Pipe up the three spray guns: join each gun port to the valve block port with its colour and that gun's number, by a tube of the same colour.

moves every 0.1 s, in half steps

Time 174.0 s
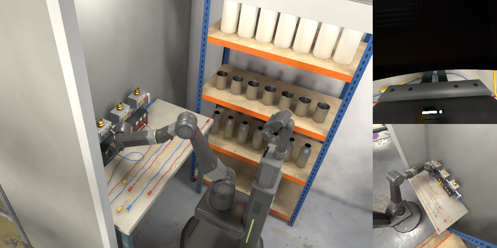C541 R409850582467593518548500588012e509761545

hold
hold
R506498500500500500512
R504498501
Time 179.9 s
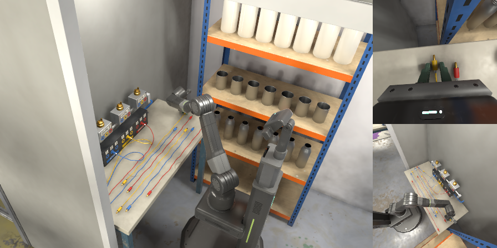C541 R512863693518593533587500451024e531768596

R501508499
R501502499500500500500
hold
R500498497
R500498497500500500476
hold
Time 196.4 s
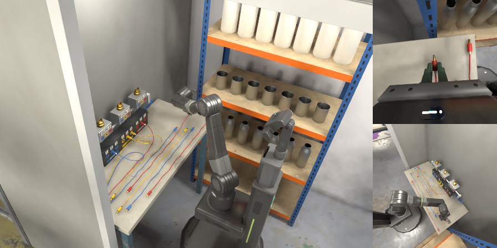C541 R520852678518593532587500450012e539758582

R482484482500496500500
R466478469501484499500
R452474461500474500500
R448476456500466500500
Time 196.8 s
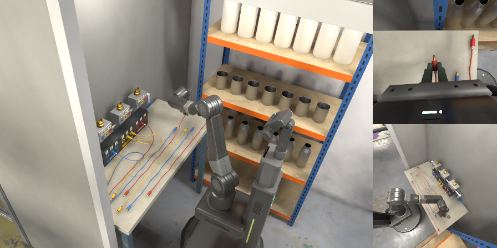C541 R512847672514593535593500463012e539755576

R450480456500464500500
R450484456500462500500
R449486458499462501500
R448488456499462501500
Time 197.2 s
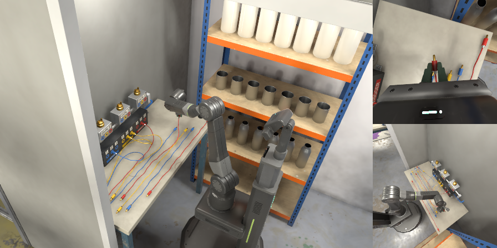C541 R500844663504593537600500491012e540752569

R448490456500462500500
R448492456500462500500
R448492456499462501500
R448494456499462501500
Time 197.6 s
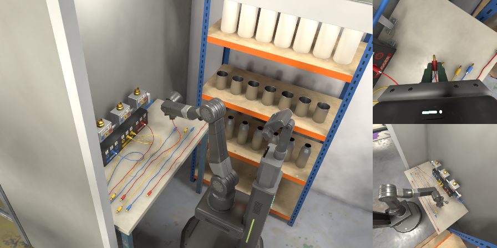C541 R489842653493593537598500520012e541751563

R448496456500464500500
R446496458501464501500
R445496459501462501500
R446498461500462500500
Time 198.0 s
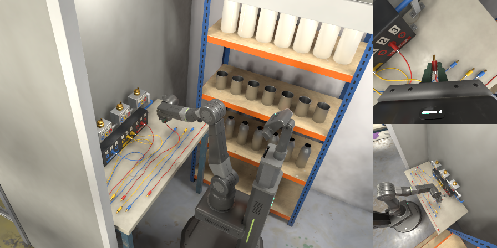C541 R477842644483592534589499546012e540750559

R446500461499462501500
R443502461499462501500
R443504463500462500500
R440506466500464500500
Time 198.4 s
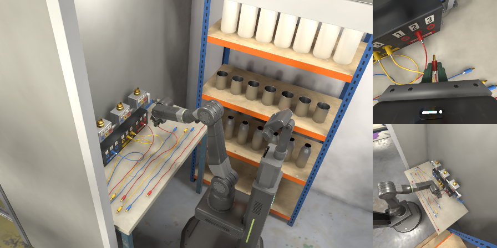C541 R464843636474593527572499570012e538750558

R440508469500464500500
R439514476500462500500
R438520486499464501500
R445524499499476501500
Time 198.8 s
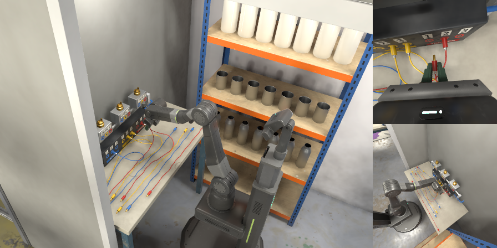C541 R451847632468593519551500586012e531753561

R455524509500488500500
R470518510
R484510507
R496504504
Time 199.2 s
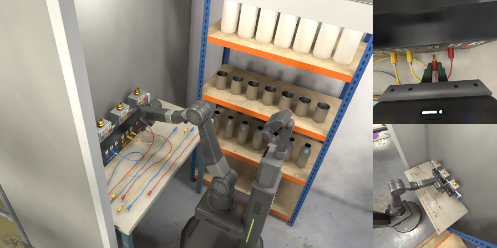C541 R445850634468593518548500588012e525757565

hold
R501498499
hold
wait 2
R503498500
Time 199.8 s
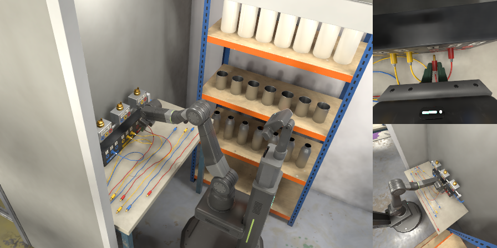C541 R445850634468593518548500587012e524757565

hold
R503500500
hold
hold
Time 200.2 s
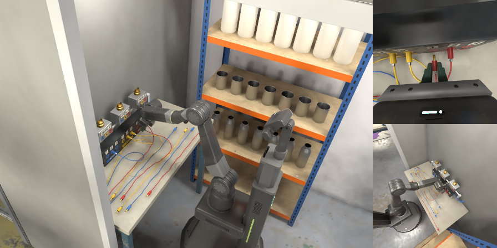C541 R445851634468593518548500587012e524757565

hold
R494496503
R486496509
R482498510
R482498510500500503500
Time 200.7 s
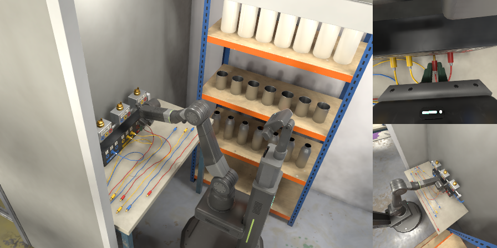C541 R442850636468593518548500587012e522758566

R482496510501500504500
R479498513503500503500
R475498514504500504500
R473498516504500507500
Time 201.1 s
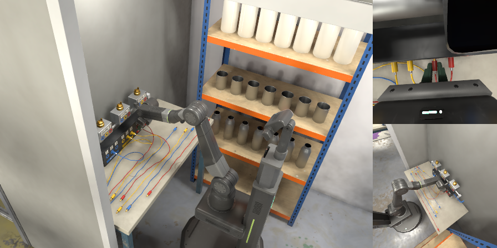C541 R440850637468593518548500588012e520759568

R472498517
R472498517506500508500
hold
hold
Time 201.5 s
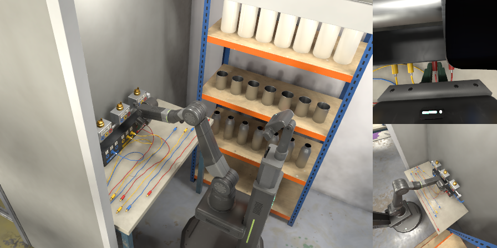C541 R439850638467593518548500588012e519760568

R492498506504500504500
R503498500501500501500
R506498497500500500500
R507498496
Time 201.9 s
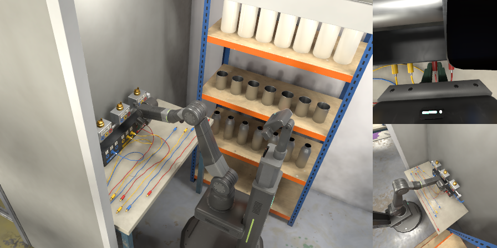C541 R439850638467593518548500588012e520759568

hold
hold
R506498497500500500512
R504498499
hold
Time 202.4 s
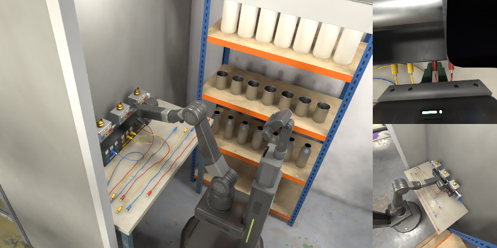C541 R439850638467593518548500588012e520759568

hold
hold
hold
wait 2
R508488494
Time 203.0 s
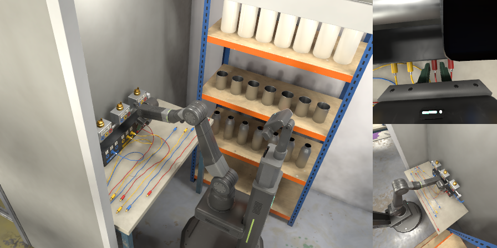C541 R440850637467593518548500588024e520759568

R516476487
R524456470500498500500
R527444450500492500500
R517448424500480500500
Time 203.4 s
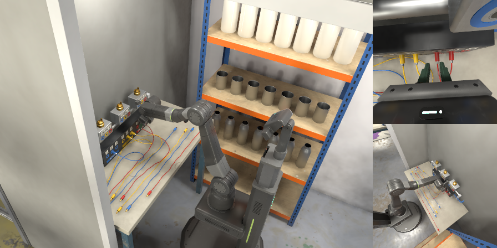C541 R444842631467593517546500589024e527755562

R500460401500470500500
R488474390500466500500
R480482387500464500500
R476486388499462499500
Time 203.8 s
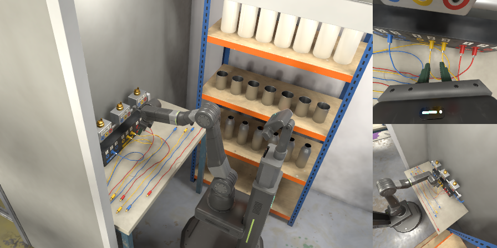C541 R442836609463593509523499597024e535750552

R476490388499462499500
R473494388500462500500
R470496388500462500500
R470498388499462501500
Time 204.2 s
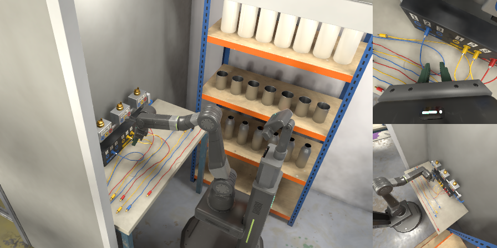C541 R436834584463593499494499600024e536749546

R471500390499462501500
R471502390499462499500
R470506391499462499500
R469506393499462501500
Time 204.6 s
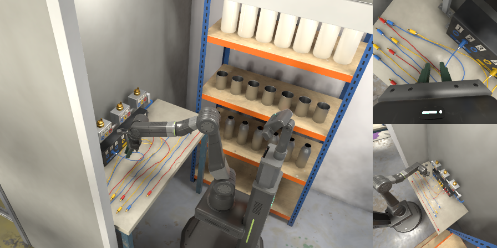C541 R429835560465593488466499594024e534750542

R470506391499462501500
R470510391499462501500
R469512393500462500500
R470514394499462499500
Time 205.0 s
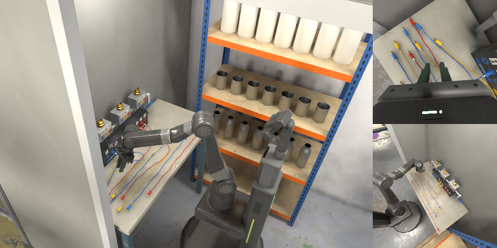C541 R422838537470593479441499580024e527752537

R470516394497462500500
R470520394499462501500
R473524397499464501500
R474530404500468500500
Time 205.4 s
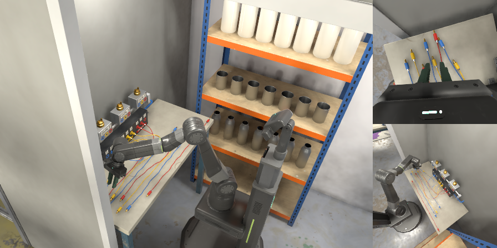C541 R416842513478593471420500561024e517757530

R477534415500472500500
R484534436499482501500
R491532458499492501500
R496524476
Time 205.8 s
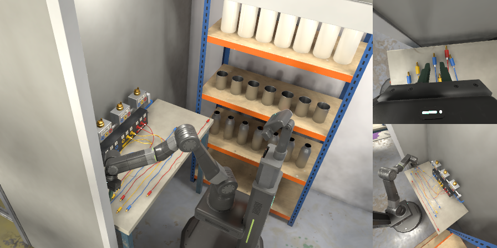C541 R412850499482593468413500549024e509762524

R499516487
hold
R503500500
hold
hold
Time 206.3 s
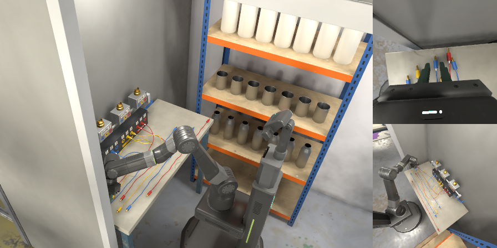C541 R411853497482593468413500548024e508763523

hold
hold
R503496503500498500500
R501496504
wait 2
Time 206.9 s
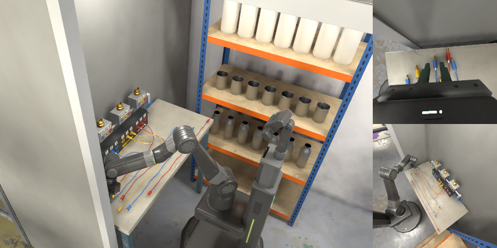C541 R411852497482593468412500548024e508763523

hold
R503508500
R503520500
R501532499
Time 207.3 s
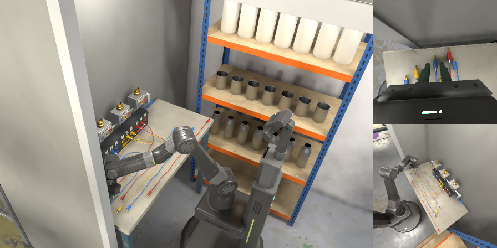C541 R411855497482593468412500548024e507763523

R500538500499502501500
R501536501
R504528501
R503516500
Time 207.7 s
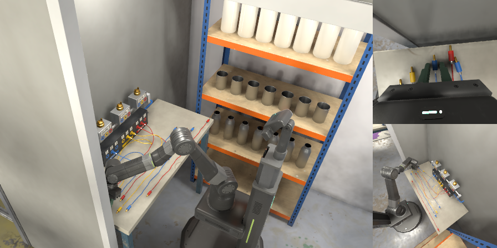C541 R411863497482593467413500548024e505765522

R503508500
hold
R501500501
R501500501500500500476
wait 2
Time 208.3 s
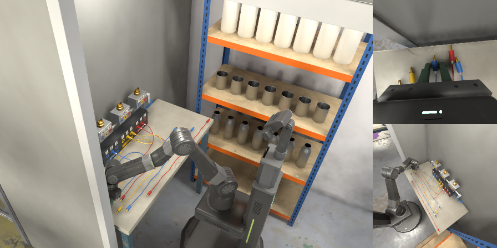C541 R411863497482593467412500548024e504765522

hold
hold
hold
R501498501
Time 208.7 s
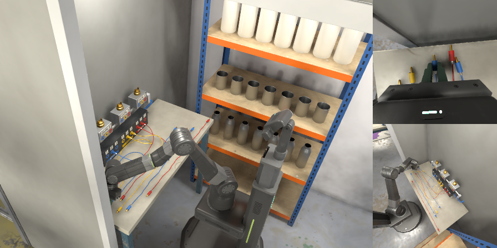C541 R411863497482593467412500548012e504765522

R501488501
R503476503
R504460504
R507450507
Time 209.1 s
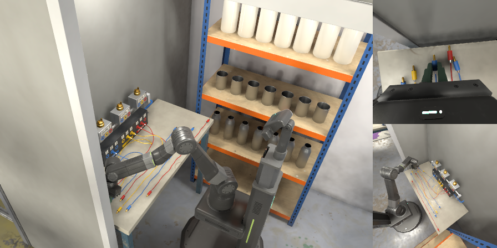C541 R411858498482593467413500548012e506764523

R507452510
R507466510
R506480506
hold
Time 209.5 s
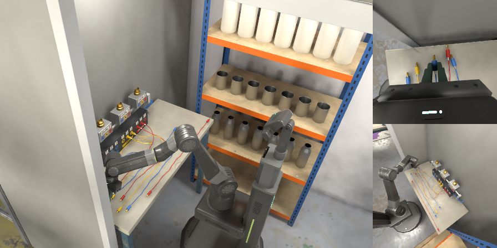C541 R412852499482593467412500548012e509762524

hold
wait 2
R503492511500502500500
R506486523500506500500
R509480540500516500500
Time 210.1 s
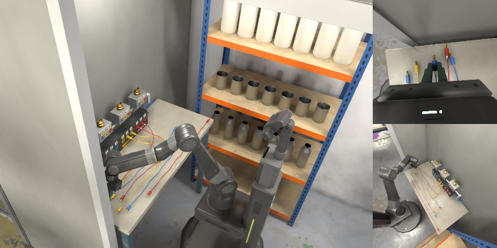C541 R413850501481593467413500550012e510761525

R510480549500528500500
R509480554500534500500
R507484552500536500500
R507486552501536501500
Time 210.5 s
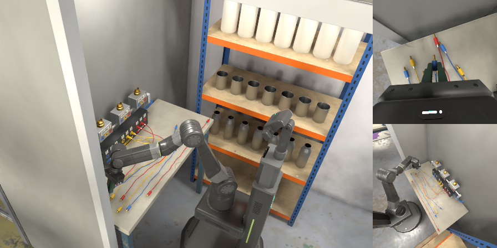C541 R414847512474593472428500569012e516757529

R510488552503536500500
R509488554500536500500
R509492554500536500500
R509492554500536500500
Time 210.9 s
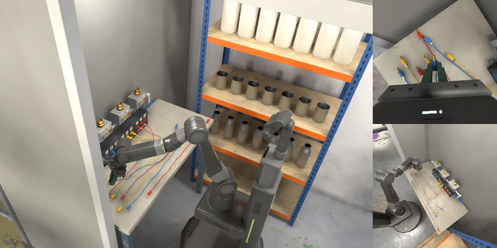C541 R415845524468593481449500586012e520755532

R509492554500538500500
R507494555500538500500
R506494554501536501500
R506496554501536501500
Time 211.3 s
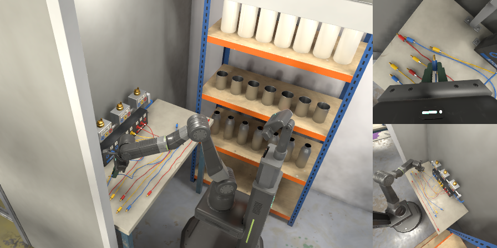C541 R416844535464593491475500597012e523754534

R507498555500536500500
R506498554500536500500
R504498555500536500500
R504500555500536500500
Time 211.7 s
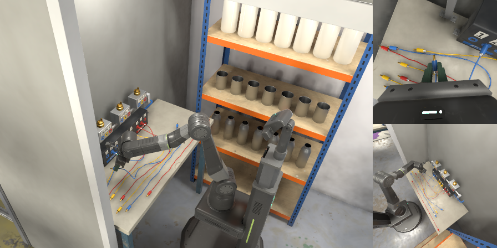C541 R417843547462593501502500600012e524753536

R502502555501536499500
R499504555503536500500
R496506552501536501500
R492510551500536500500
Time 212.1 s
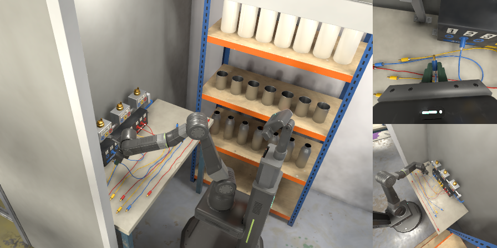C541 R416845559464593511529500596012e521754538

R486512551500536500500
R478520543500526500500
R472522531501514501500
R477518520501506501500
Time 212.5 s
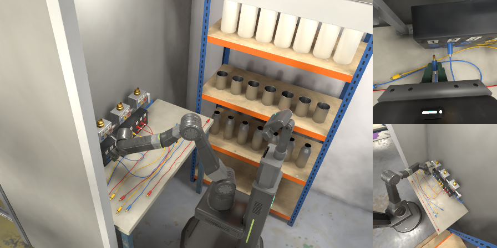C541 R411849568467593518548500588012e513758540

R487508510
hold
hold
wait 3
R501500499
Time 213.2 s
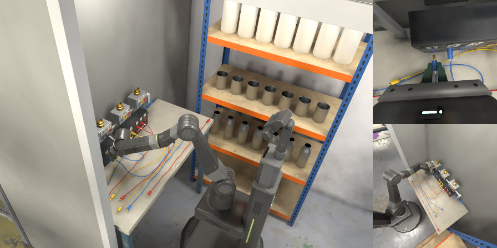C541 R410850570467593519548500588012e512759540

hold
hold
hold
R494498506
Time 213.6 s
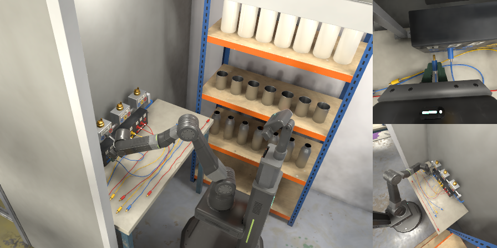C541 R409850569467593519548500588012e511759540

R487498510
R483498511
R483496511
R483496511500500503500
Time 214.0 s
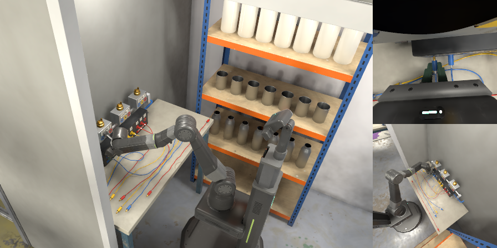C541 R406850571468593518548500588012e508761541

R480498514501500504500
R475498517504500507500
R472498517
R470496518503500508500
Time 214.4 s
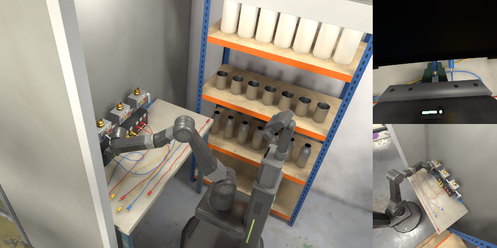C541 R404851572468593518548499588012e506763541

R470496518
hold
hold
hold
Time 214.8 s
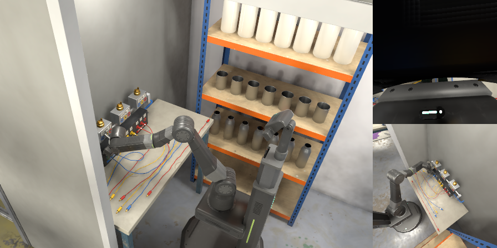C541 R403850573468593518548500588012e505763542

R492498506503500506500
R503498500501500501500
R507498499
R507498499
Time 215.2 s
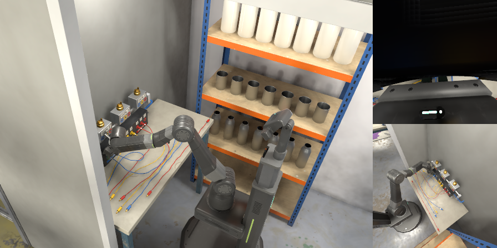C541 R403850573467593518548500588012e506763542

R507498499500500500500
hold
hold
R507498499500500500512
R506498500
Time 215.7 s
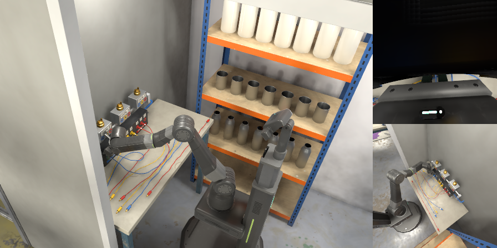C541 R403850573467593518548500588012e506762541

hold
hold
hold
hold
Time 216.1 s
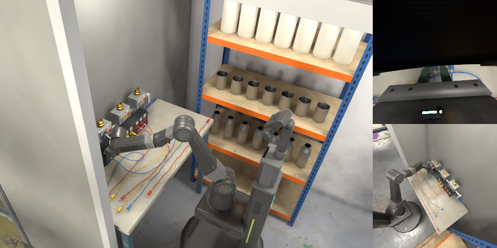C541 R404850573467593518548500588024e507762541

hold
hold
R508488497
R517474491
R528458477500492500500
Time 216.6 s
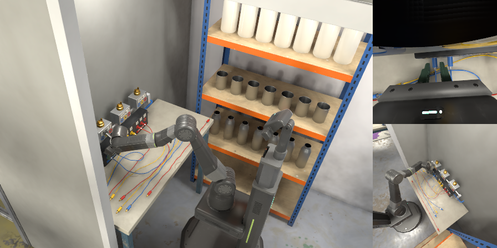C541 R406847571467593518547500588024e509761541

R538450465500484500500
R535456453500474500500
R528468446500466500500
R522480441499462499500
